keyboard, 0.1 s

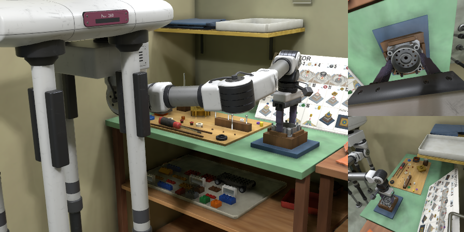R 373 449 1462, -1 100 0, -69 0 -73, 73. Base. Camera 1309, -1 27 96, 100 2 0

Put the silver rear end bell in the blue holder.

> z15
